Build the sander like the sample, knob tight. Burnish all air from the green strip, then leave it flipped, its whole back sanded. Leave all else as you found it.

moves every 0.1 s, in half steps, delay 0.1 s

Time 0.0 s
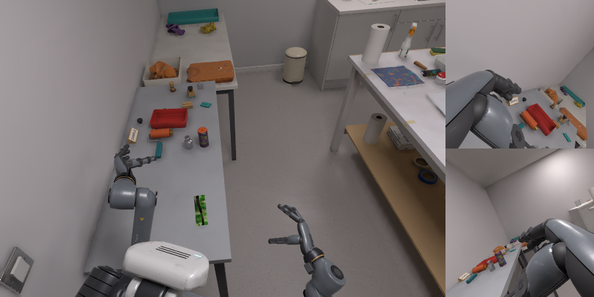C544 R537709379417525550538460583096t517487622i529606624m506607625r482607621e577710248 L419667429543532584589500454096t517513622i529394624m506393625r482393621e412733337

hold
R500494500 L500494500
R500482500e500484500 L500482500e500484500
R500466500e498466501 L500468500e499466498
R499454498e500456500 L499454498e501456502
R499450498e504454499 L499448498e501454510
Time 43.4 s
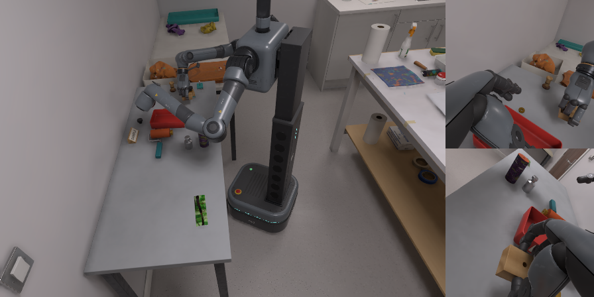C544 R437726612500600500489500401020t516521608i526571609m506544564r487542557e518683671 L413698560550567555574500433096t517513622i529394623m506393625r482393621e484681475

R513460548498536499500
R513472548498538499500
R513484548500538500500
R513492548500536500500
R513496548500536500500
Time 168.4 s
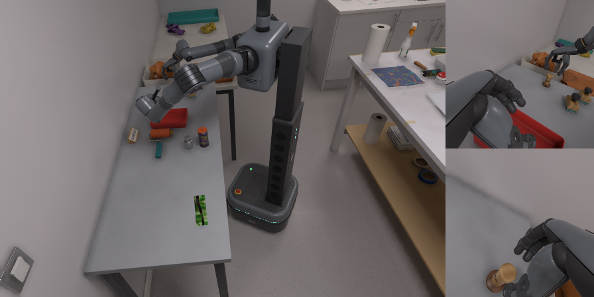C544 R408720657499600495402500520046t517515623i526578625m506578625r487540566e520677677 L412701559550567555574500433044t517484623i526423625m506423624r487459567e466621475

hold
hold
R501508496e501498502
R500520494
R498532494
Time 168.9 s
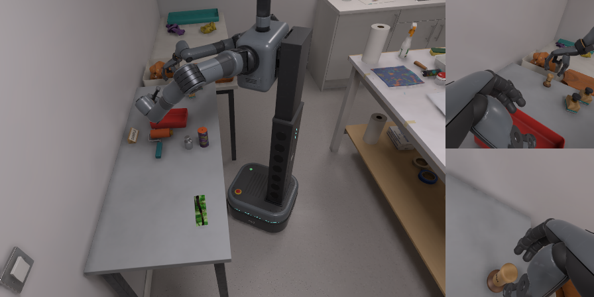C544 R408721656499600495402500520046t517515623i526578625m506578625r487540566e520677677 L412701559550567555574500433044t517484623i526423625m506423624r487459567e466621475

R499542496498500501500
R499546498
R500544500
R500536500
R501526498
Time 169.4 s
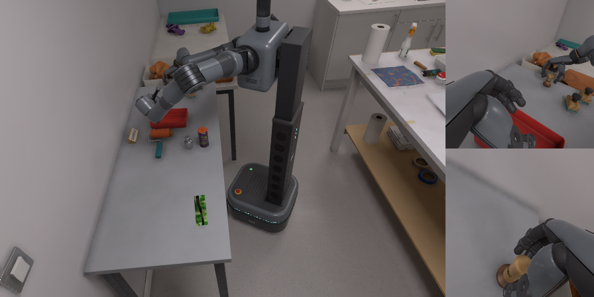C544 R407732656499600494402500520046t517515623i526578625m506578625r487540566e520680674 L412701559550567555574500433044t517484623i526423625m506423624r487459567e466621475

R502514499
R500504500
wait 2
Rt500502500i500497500m500497500
Rt500505500i499495500m500495500
Ri499495500m500495500
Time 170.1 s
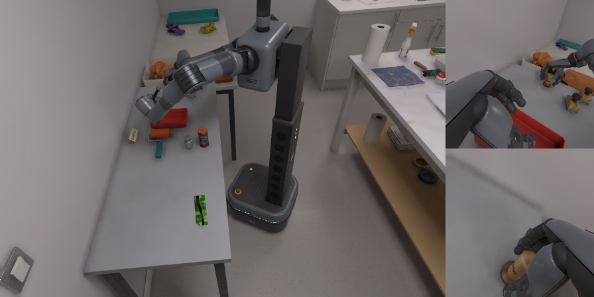C544 R407735655499600494402500520046t517516623i526578625m506577625r487540566e520682673 L412701559550567555574500433044t517484623i526423625m506423624r487459567e466621475

Rt500504500i499494500m500495500
Rt500504500i499494500m500494500
Ri499494500m500495500
Rt500504500i499494500m500494500
Rt500504500i499494500m500494500
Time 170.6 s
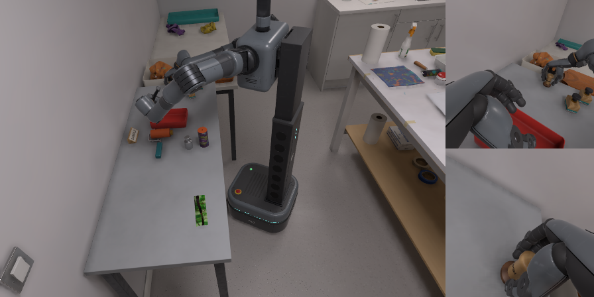C544 R407735655499600494402500520030t517522624i525569625m506569625r487540566e520682673 L412701559550567555574500433044t517484623i526423625m506423624r487459567e466621475

Rt500504500i499494500m500494500
Rt500504500i499494500m500494500
Rt500504500i499494500m500494500
Rt500499500i499493499m500500499
Rt500506499i500496499m500497498
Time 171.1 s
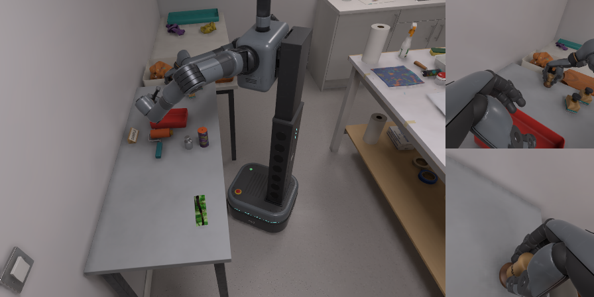C544 R407735655499600494402500520019t517525624i525561625m506562626r487540566e520682673 L412701559550567555574500433044t517484623i526423625m506423624r487459567e466621475

Rt501516496i500494497m500493496r500500498
Rt502520495i500494497m500492497r500500497
Ri499493497
Ri499491497m500491497r500500497
Rr500500497
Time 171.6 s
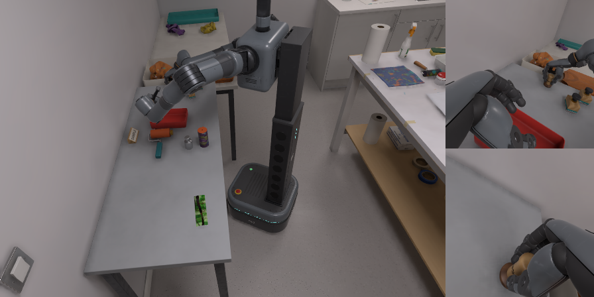C544 R407735655499600495402500520017t517527624i525559625m506561624r487540564e520682673 L412701559550567555574500433044t517484623i526423625m506423624r487459567e466621475

hold
Rr500500497
hold
hold
Rr500501498 Lt515492501i501490500m500496501r500501501
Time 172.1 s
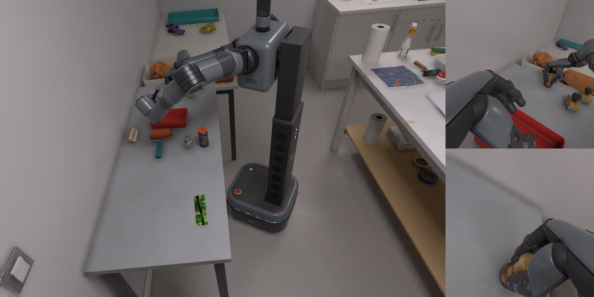C544 R407735655499600495402500520017t517527624i525559625m506561625r487541560e520682673 L412701559550567555574500433044t517484623i526423625m506423624r487459567e466621475

Lt540474494i503469496m500480503r500499518
Lt552452479i506446481m500456498r499477545
Rr500501498 Lt538437462i505451476m500440485r494426546
Lt502435456i504468479m500451480r491400514
Lt484455469i502486487r492419487
